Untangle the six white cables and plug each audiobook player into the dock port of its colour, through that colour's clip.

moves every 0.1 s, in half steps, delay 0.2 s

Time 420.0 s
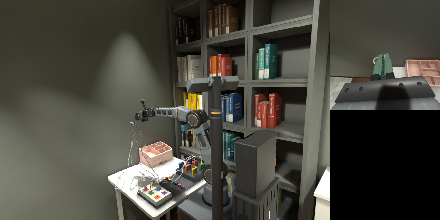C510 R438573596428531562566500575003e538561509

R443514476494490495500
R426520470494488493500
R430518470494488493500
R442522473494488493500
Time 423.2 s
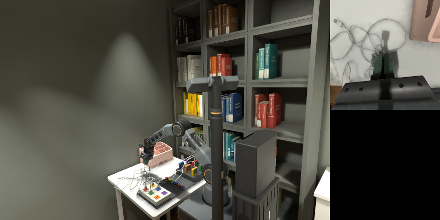C510 R449666593473594522565500576003e518581530

R522544501494488493500
R521544503494488493500
R519544502494490493500
R517544501494490493500
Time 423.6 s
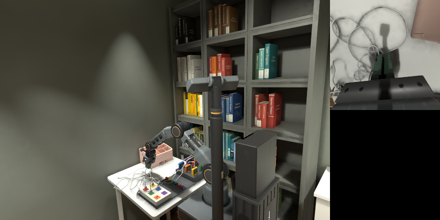C510 R454675593477596517559500581003e517584534

R518540499494490493500
R513526501
hold
hold
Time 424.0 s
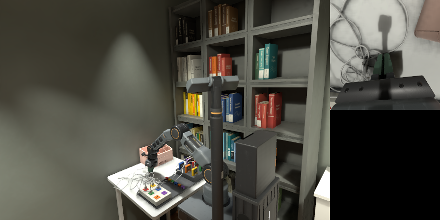C510 R457684594481598511552500585003e516588537

hold
hold
hold
hold
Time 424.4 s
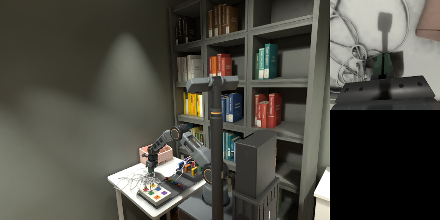C510 R458685594482598511552500586003e515589538

hold
hold
hold
hold
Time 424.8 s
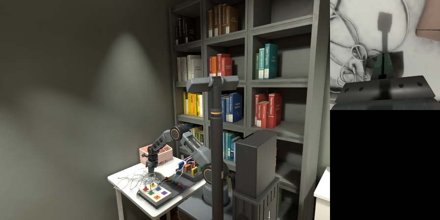C510 R458685594482598511552500586003e515589538

hold
hold
hold
hold
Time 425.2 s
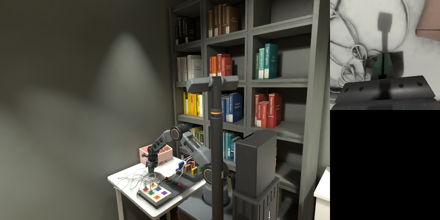C510 R458685594482598511552500586003e515589538

hold
hold
hold
hold
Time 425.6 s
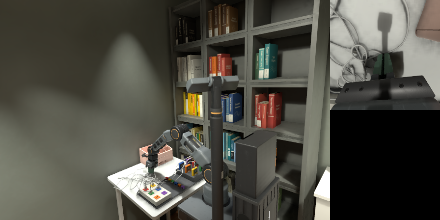C510 R458685594482598511552500585003e515589538

R500500500500500500523
hold
hold
hold
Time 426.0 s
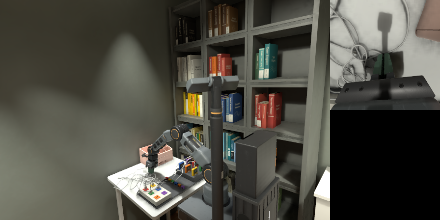C510 R458685594482598511552500585003e515589538

hold
hold
hold
hold
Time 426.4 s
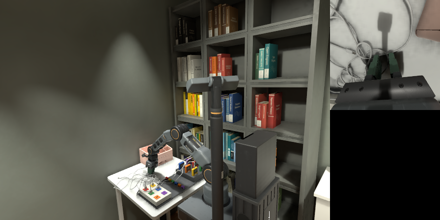C510 R458685594482598511552500585025e515589538

hold
hold
R500494500
R500472500
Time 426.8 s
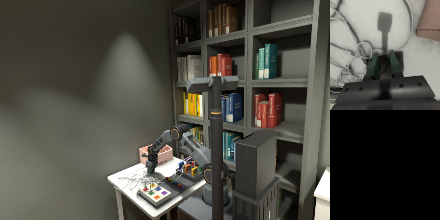C510 R458685594482598511552500586026e515589538

R500448500
R500434500
R500436500498500499540
R492442498497504497540
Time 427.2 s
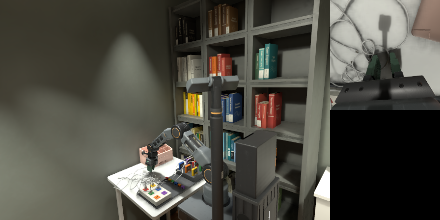C510 R458678594482598511552500586026e517586536

R480446495494510493540
R464452488491516487540
R453458483486522483539
R445462481485526480500
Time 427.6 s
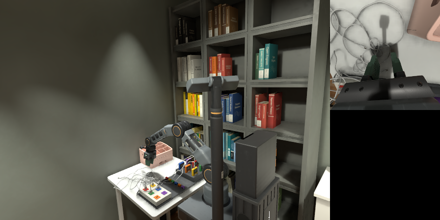C510 R455666593485599509556501583036e518583534

R448466483486524483500
R469480490492514490500
R490494498
R500500500
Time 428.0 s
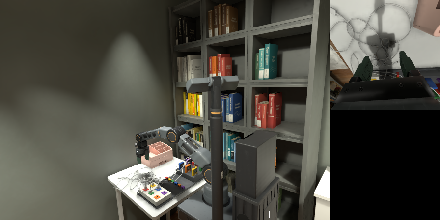C510 R445658589499600500569500573070e510592535

R500500500500500500500
hold
hold
hold
R525502485500500500492
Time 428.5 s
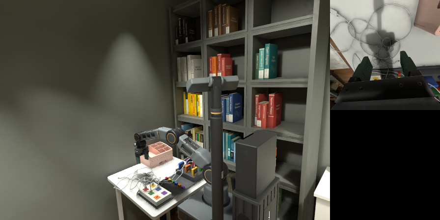C510 R445658589500600500569500572070e508594535

R548504467
R561502458
R561502460
R560504462498500499492
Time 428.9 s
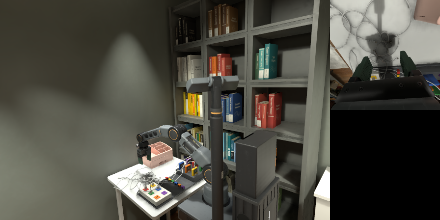C510 R451659585500600500569500572070e512588533

R556502464500500500492
R535502477500500500491
R513500491
hold
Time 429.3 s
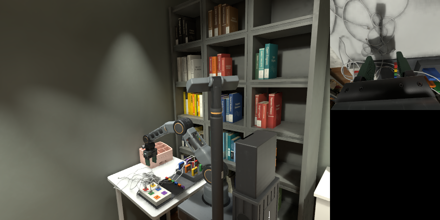C510 R463659578499600500569500572050e520576526

hold
hold
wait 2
R503520499509504509492
R506540496520506518500
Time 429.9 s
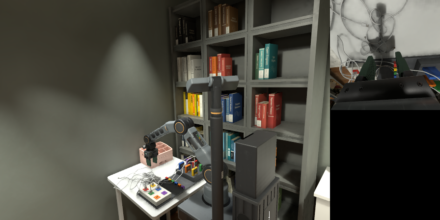C510 R463659577500600500569500572050e521575525

R508548493526508525500
R508546493528508526500
R509546495527508523492
R509542495525508523500
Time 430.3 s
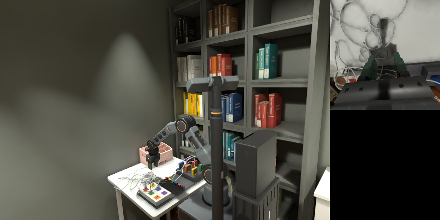C510 R464667576487598514573500569042e524572523

R504524495515504516492
hold
R499500502502500501493
hold
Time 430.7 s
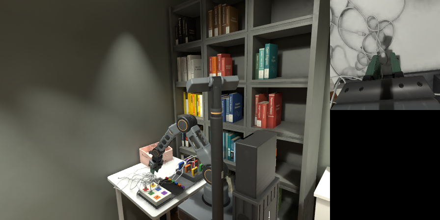C510 R466674575475593528575501566027e525570521

hold
hold
R500510500
R500520500
R500526500
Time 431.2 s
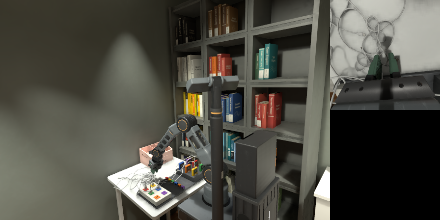C510 R466674576475593528575500566020e525570521

R502526501
R502526501
R501524503
R499514502
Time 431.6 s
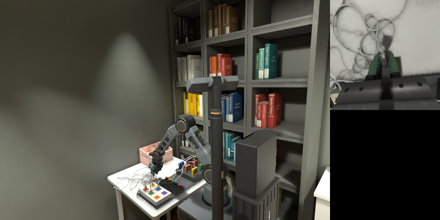C510 R466679576475593528575500566020e523572522

R500506500
hold
R500500500500500500492
hold
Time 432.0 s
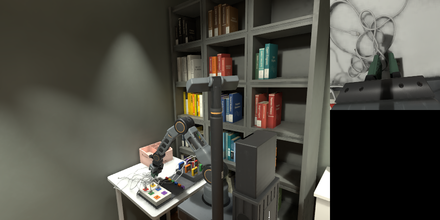C510 R466682576475593528576500566020e522574524

hold
hold
R500498500500500500494
hold
R500500500500500500497
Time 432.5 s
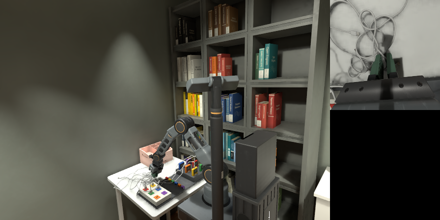C510 R466682576475593528576500566012e522574524

hold
hold
hold
R500500500500500500497
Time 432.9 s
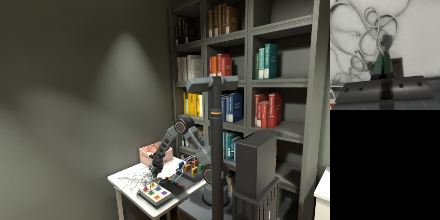C510 R466682576475593528576500566003e522574524

hold
hold
hold
R507480508494490495500
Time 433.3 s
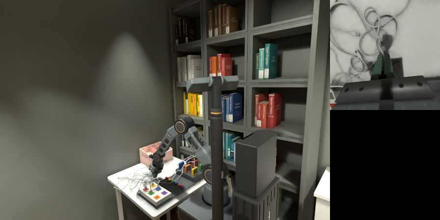C510 R466682576475593528576500566003e522574524

R515462516489482490500
R515452520488480488500
R509452518489482486500
R503450517487484485500
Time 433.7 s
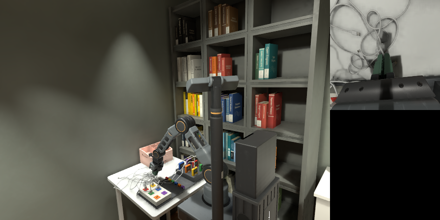C510 R467678577477594523571500570003e524573524

R501450518485488484500
R496452518485492484500
R494454517487494485500
R497470512493496490500
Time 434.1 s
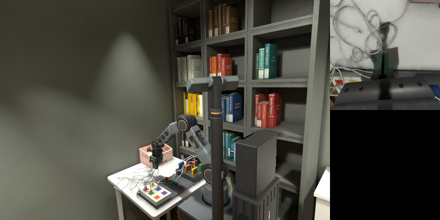C510 R468668581485598512563500578003e526572525

hold
hold
hold
hold
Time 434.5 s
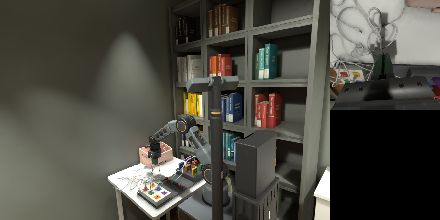C510 R468662583492599506560500580003e525574526

hold
hold
hold
hold
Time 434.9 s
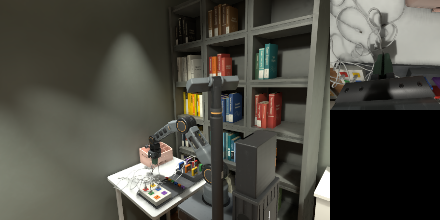C510 R468662583491599506560500580003e525574526

hold
R498498499500504500500
R488496497498528499500
R477494494498554499500
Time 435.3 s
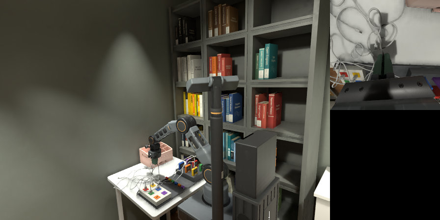C510 R468662583491599506560500580003e525574526

R468494492498568499500
R469494490500572500500
R468494492500572500500
R469496490498572499500
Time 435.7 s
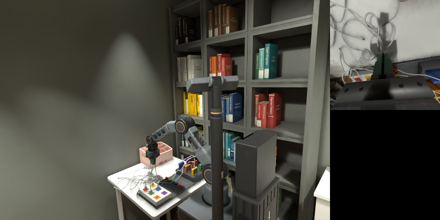C510 R464661582494600507582501557003e522575526

R467502489498572499500
R466510488500572500500
R462520487499572502500
R460528486499572502500
